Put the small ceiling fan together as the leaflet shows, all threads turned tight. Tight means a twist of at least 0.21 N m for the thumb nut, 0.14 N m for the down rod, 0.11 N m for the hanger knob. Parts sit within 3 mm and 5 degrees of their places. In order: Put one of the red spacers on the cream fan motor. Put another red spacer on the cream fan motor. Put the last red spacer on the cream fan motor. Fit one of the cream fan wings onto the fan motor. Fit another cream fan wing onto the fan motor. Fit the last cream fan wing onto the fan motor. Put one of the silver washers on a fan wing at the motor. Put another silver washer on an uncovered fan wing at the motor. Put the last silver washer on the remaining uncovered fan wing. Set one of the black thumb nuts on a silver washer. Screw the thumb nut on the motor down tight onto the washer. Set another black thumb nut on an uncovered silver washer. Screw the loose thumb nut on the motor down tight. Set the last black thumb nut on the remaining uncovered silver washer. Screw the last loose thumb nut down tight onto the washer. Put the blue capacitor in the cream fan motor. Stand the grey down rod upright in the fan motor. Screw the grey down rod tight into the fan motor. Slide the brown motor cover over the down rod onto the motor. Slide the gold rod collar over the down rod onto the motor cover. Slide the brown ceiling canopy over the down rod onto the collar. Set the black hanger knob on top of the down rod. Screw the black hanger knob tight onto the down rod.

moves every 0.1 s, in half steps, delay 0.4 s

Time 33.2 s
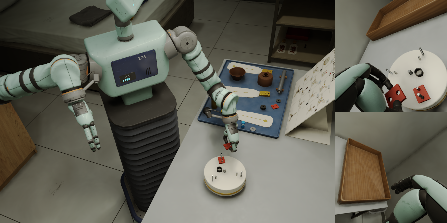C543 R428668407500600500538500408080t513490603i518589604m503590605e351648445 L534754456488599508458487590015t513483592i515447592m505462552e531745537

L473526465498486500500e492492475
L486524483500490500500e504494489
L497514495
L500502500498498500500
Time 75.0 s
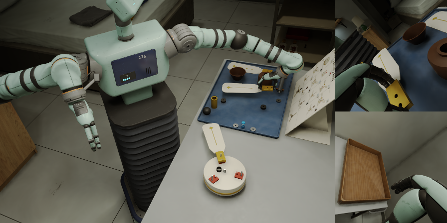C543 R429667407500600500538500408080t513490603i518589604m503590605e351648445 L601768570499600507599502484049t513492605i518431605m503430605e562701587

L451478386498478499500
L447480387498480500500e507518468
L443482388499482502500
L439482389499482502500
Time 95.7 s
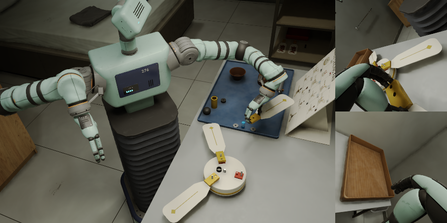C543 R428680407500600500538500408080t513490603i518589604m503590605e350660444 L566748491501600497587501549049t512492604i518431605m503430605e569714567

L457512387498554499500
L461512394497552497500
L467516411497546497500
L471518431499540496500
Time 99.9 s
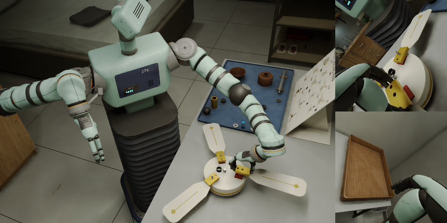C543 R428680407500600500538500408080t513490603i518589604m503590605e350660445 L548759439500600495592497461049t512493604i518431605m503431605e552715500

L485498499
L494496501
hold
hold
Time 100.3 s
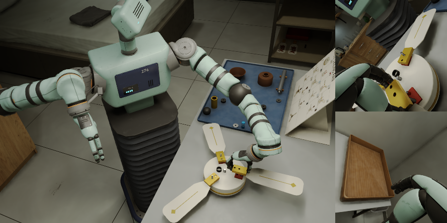C543 R428680407500600500538500408080t513490603i518589604m503590605e350660445 L543758438501600495592497461049t513493605i518431605m503431605e551716499

hold
hold
hold
L501496504
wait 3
L503498503
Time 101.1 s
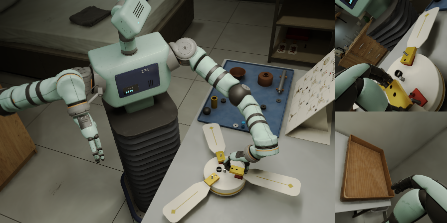C543 R428680407500600500538500408080t513490603i518589604m503590605e350660445 L542758438500600494592497461049t513493605i518431605m503431605e551716499

L509498504
L514500507500500500500
L516500507502502500500
L516500507t501471495
L514498507
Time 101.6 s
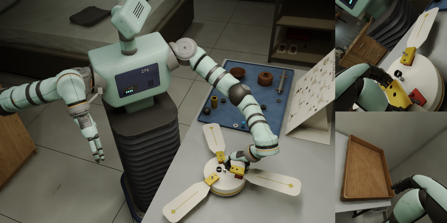C543 R428680407500600500538500408080t513490603i518589604m503590605e350660445 L543758438500600495592497461049t513493605i518431605m503431605e552716500

L512498506500500500500
L507498504
L503496503
hold
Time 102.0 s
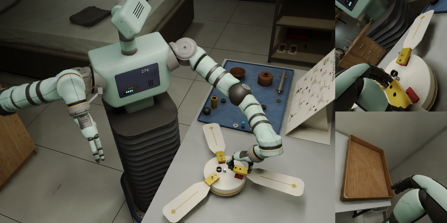C543 R428680407500600500538500408080t513490603i518589604m503590605e350660445 L546759439500600496592498460049t513493605i518431605m503431605e552715499

hold
hold
hold
L500498502501500498500
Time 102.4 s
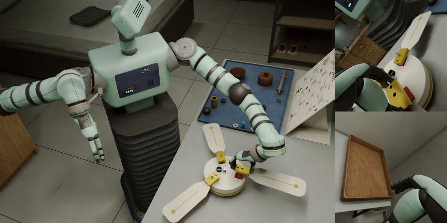C543 R428680407500600500538500408080t513490603i518589604m503590605e350660445 L548759439500600496592499460049t512493605i518431605m503431605e552714499

hold
L499498502
L497500503
L495500503
L497500503
L499500502
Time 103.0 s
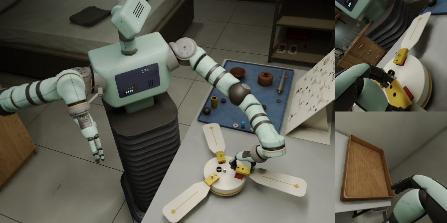C543 R428680407500600500538500408080t513490603i518589604m503590605e350660445 L548759439501600497592498460049t512493605i518431605m503431605e551714498

L500500502
L500502502
L500502502
L500502502
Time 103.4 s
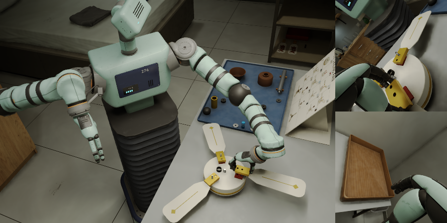C543 R428680407500600500538500408080t513490603i518589604m503590605e350660445 L547760439500600497592498460049t512493605i518431605m503431605e551715498

hold
hold
hold
L501502504
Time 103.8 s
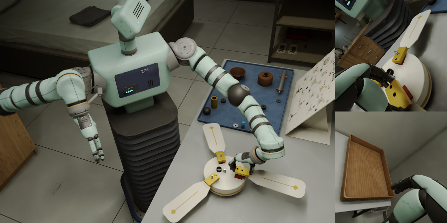C543 R428680407500600500538500408080t513490603i518589604m503590605e350660445 L547761439500600497591498460049t512493605i518431605m503431605e550715498

L501506504
L500510502
L499512502
L499512502
L500512502
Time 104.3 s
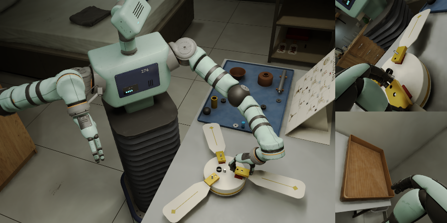C543 R428680407500600500538500408080t513490603i518589604m503590605e350660445 L548763439500600497591498460049t512493605i518431605m503431605e550716498

L501508504
L501504504500498498500
L501500504500496502500
L503498503502494508500
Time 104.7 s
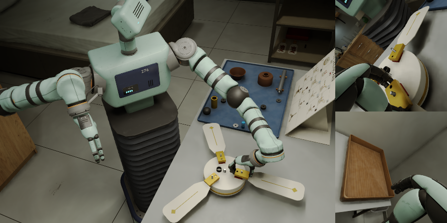C543 R428680407500600500538500408080t513490603i518589604m503590605e350660445 L547766439500600497592498460049t512492605i518431605m503430605e549717498

L504496501505494511500
L502494501505494511500
hold
L501496504500500502500
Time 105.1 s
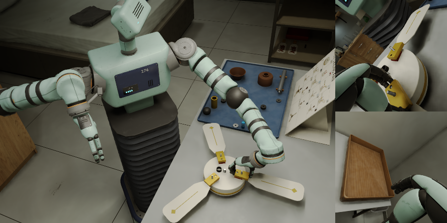C543 R428680407500600500538500408080t513490603i518589604m503590605e350660445 L548767439498600498593501462049t512492605i518431605m503430605e548717497

hold
hold
Lt501479497i500514499m500509499
Lt500493500i500505500m500503500
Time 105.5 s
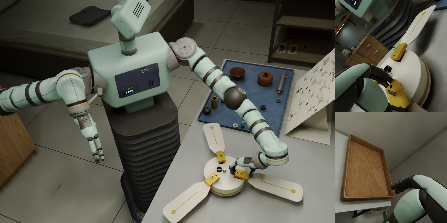C543 R428680407500600500538500408080t513490603i518589604m503590605e350660445 L548767439492600500593508465049t512492605i518430605m503430605e547716495

Lt500501500i500499500m500499500
Lt500501500i500499500m500499500
Lt500502500i500498500m500498500
Lt500502500i500498500m500498500
Lt500506500i500495500m500495500
Lt501508500i500492500m500492500
Lt501506500i500494500m500494500
Lt501502500i500498500m501498500
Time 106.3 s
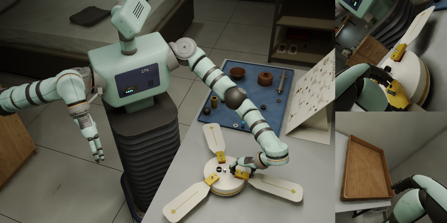C543 R428680407500600500538500408080t513490603i518589604m503590605e350660445 L548767439492600500593508465055t512495605i518427605m503427606e547716495

L499496502
hold
hold
hold
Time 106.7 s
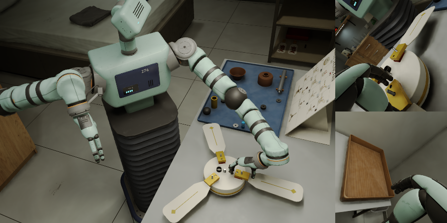C543 R428680407500600500538500408080t513490603i518589604m503590605e350660445 L548767439492600500593507465069t512502605i518420605m503420606e547716495

L499494504
L499484504
L499468504
L499448504
L497436505
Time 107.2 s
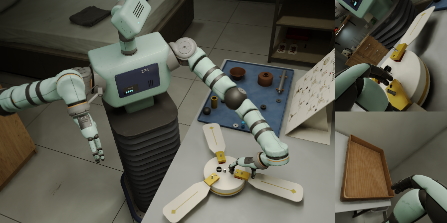C543 R428680407500600500538500408080t513490603i518589604m503590605e350660445 L548767439492600500593507464067t513501605i518421605m504421606e547715494

L497454505
hold
L499496502
hold
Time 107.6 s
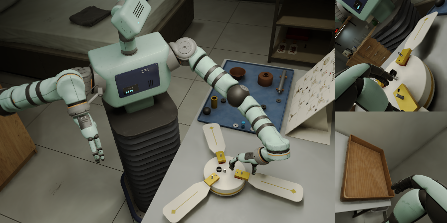C543 R428680407500600500538500408080t513490603i518589604m503590605e350660445 L548757439492600500593507465067t513501605i518421605m504421606e550712497

Lm500500499
Lt500501500i499498500m500505499
Lt500504500i497495500m500520493
Lt500507499i496492499m501538475
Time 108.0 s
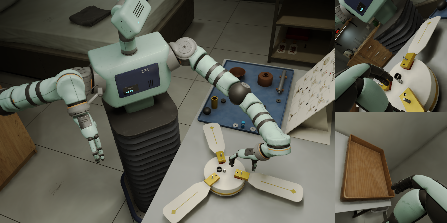C543 R428680407500600500538500408080t513490603i518589604m503590605e350660445 L548755439492600500593507465067t513501605i518421605m504421606e551711497

Lt500508498i496493498m501536462
Lm502521465
Li499498499
Lm500501493
Lm500501498
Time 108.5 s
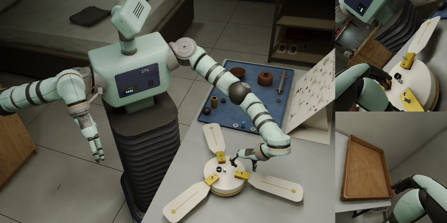C543 R428680407500600500538500408080t513490603i518589604m503590605e350660445 L548755439492600500593507465061t512506604i515414605m503451591e551711497

hold
L500500508498494500500t500492500i499509499
L502504518496484499500t500489498i499511498
L507514537493474497500t500489496i500510496
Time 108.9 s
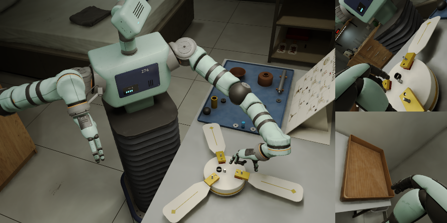C543 R428680407500600500538500408080t513490603i518589604m503590605e350660445 L548755439492600500593507464060t512510603i513411604m505463563e551711497

L509526557491468496500t500493494i500506494e537564596
L515534581489466496500t500495494i500504494
L519532600489468496500t500494493i500504494
L521524614491474496500t500494493i500504494
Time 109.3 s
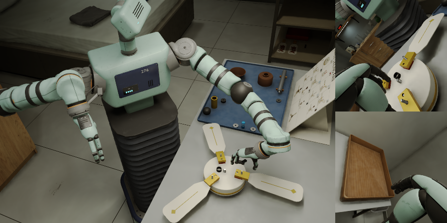C543 R428680406500600500538500408080t513490603i518589604m503590605e350660445 L548757443493600497597506475045t512500601i512422602m505464563e556717506

L522514622493482497500t500495495i500504495
L521504626493488497500t500496497i500505497e506508638
L516500628494494499500t501495499i501505499e494500633
L512502629494498501500t501495500i501505500e485492629
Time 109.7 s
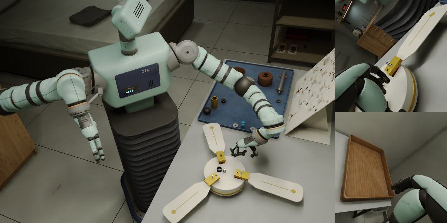C543 R428680407500600500538500408080t513490603i518589604m503590605e350660445 L553764463499599487600500498034t513493593i513428594m505464563e563729536

L507506628496498501500t501495500i501505500e474490625
L500512623496498501500t500496500i500505500e461494616
L494522614496498501500i500505500e449502605
L490534599498496500500t500498500i500505500e442512586
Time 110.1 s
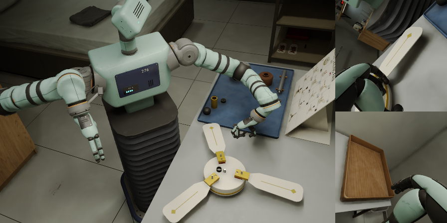C543 R428680407500600500538500408080t513490603i518589604m503590605e350660444 L557765491502598481600499505026t513488591i513434591m505464563e562729567

L490540578500494500500i501505500
L490540554500494500500t501498500i501505500
L493536530500494500500t501496500i501505500
L495524514i500505500
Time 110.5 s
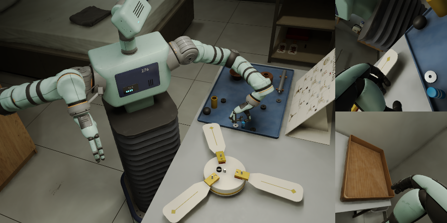C543 R428680407500600500538500408080t513490603i518589604m503590605e350660444 L556770515503597477600499508019t513484591i514440592m505464563e551730590

L495510505t500496500i500505500
Lt500496500i500505500
Lt500496500i500505500
Lt501496500i501505500
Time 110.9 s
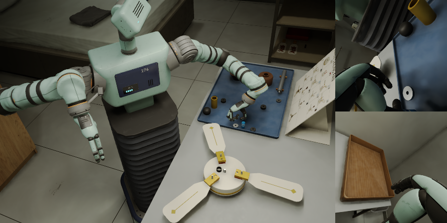C543 R428680407500600500538500408080t513490603i518589604m503590605e350660444 L555778523504597477599499512013t514480591i515446592m505464563e544734596

Lt501496500i501505500
L500496500t500496500i501505500
Lt500496499i501505499
Lt500496499
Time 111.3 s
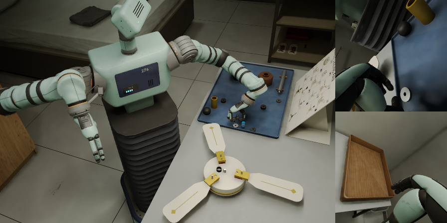C543 R428680407500600500538500408080t513490603i518589604m503590605e350660444 L555778523504597477599499512005t514476591i515451592m505464563e543734596

Lt500496500
Lt500496500i500501500
Lt500496500
L498498500t500495500
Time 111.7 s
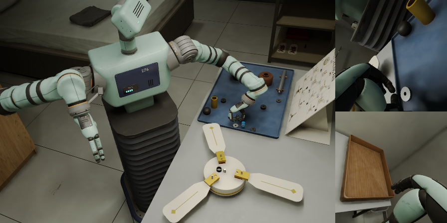C543 R428680407500600500538500408080t513490603i518589604m503590605e350660444 L555778523504597477599499512000t515471590i517457591m505464563e544734596

L496504499509498502500t500495500
L492510500519498504500t500499499i500502499
L489514498526500504500t500498498i500503498m500500498
L491516498528502504500m500500497
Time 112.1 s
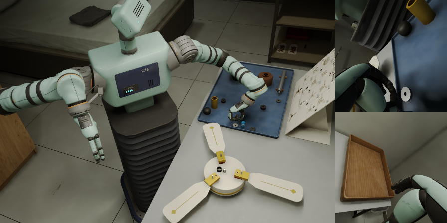C543 R428680407500600500538500408080t513490603i518589604m503590605e350660444 L555778523504597477599499512000t515467591i516457592m505464563e544734596

L494518499519500504500
L494516501511500502500m500500497
L497512503
L497510503m500500498
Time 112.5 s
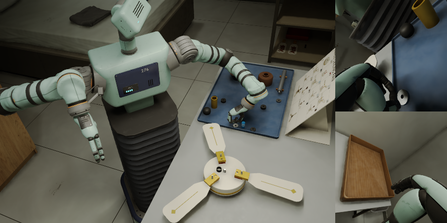C543 R428680407500600500538500408080t513490603i518589604m503590605e350660444 L553782523501600495599500512000t514467591i516458591m505464561e550731591

L499504506e492512500
L502500510
L501498512t501496498i501504498
L501498512t501494497i501506497m500499498
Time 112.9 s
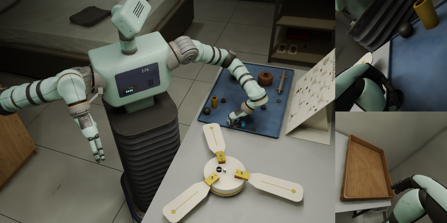C543 R428680407500600500538500408080t513490603i518589604m503590605e350660444 L553786523500600500599500512000t514467590i516458591m505464558e551732589

L503498512m500500497
L503498512m500500498
L502492508494500499500t500499499i499500499m500501500
L501484504487500499500t500509501i498489501m500500504
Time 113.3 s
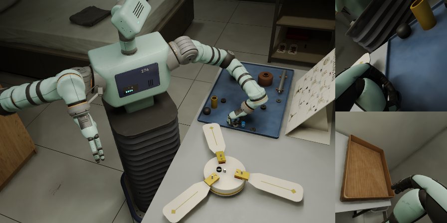C543 R428680407500600500538500408080t513490603i518589604m503590605e350660444 L553786525500600500599500512000t514466590i517458591m505463557e549732591

L503476503483500496500t500515500i497481501m500500506
L503470503478500495500t499516501i497481500m500500503
L504470501477500497500m500500504
L504476501479500499500t500501500i500499500
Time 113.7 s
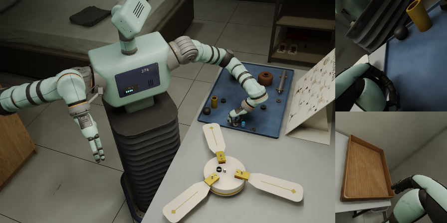C543 R428680407500600500538500408080t513490603i518589604m503590605e350660444 L554784526500600495599500512000t514468590i516456591m505464556e548732593

L502484501487500497500t500503499i500497500
Lt500504499i500497500
L498498500
hold
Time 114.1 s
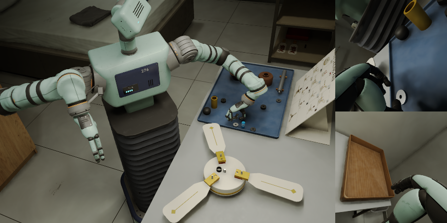C543 R428680407500600500538500408080t513490603i518589604m503590605e350660444 L555779526503598479599500512018t513482591i514439591m505464562e543732598

hold
hold
hold
L497510497500500502500
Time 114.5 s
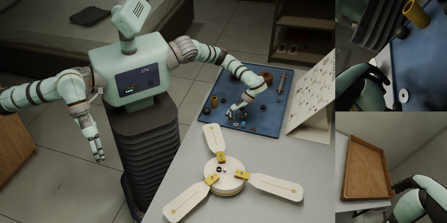C543 R428680407500600500538500408080t513490603i518589604m503590605e350660444 L555778526504597477599499512024t514486590i514436591m505464563e542733599

L496524493
L499530494
L499528496t500499500i500503500
L498520499t500496500i500505500
L498512500
L499506502i500505500
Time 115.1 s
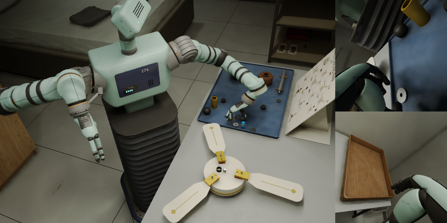C543 R428680407500600500538500408080t513490603i518589604m503590605e350660444 L555782525503597477599500512024t513486590i514436591m505464563e541736597

Lt501498500i501505500
Lt501498500
Lt501497500i501505500
Lt500496500i500504500
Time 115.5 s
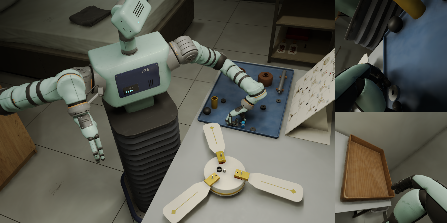C543 R428680407500600500538500408080t513490603i518589604m503590605e350660444 L555787524503597477599500512018t513483590i514440591m505464563e540738595

Lt500497500i500502500
Lt500499500m500500499
Lt500497499i501503499m500500498
L498498500m500500497
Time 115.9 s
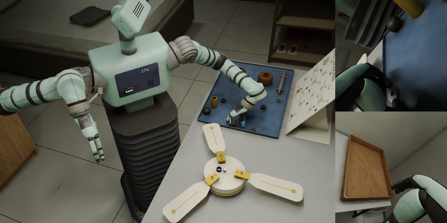C543 R428680407500600500538500408080t513490603i518589604m503590605e350660444 L555787524503597477599500512013t514480590i515445591m505464563e540738596

Lt500499499i500502499m500500497
L498494500t500500499m500500497e498504499
L499488502m500500497e498502500
L499480502t500499500i501504499
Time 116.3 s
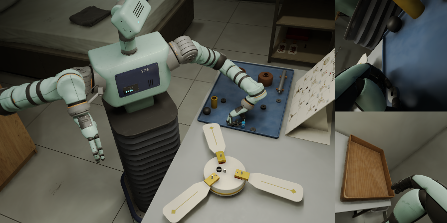C543 R428680407500600500538500408080t513490603i518589604m503590605e350660444 L555787524503597477599500512012t514479591i515445592m505464561e540738596

L499476502t500498499m500499498
L498474500
L498472500
L500474502
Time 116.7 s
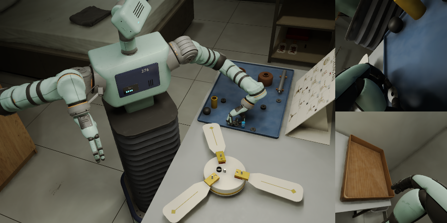C543 R428680407500600500538500408080t513490603i518589604m503590605e350660444 L555785524503597477599500512012t514479590i515445591m505464557e540737596

L500478502
L498486500t500497499i500504498m500500499
L498494500
hold
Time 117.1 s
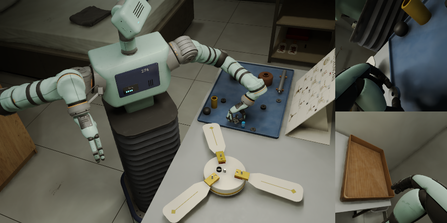C543 R428680407500600500538500408080t513490603i518589604m503590605e350660444 L555779524503597477599500512012t514479591i515445592m505463556e542734597

Li501505498m500500499
L498494500
L495478495500504500500m500500499
L490460484500510498500t500497498
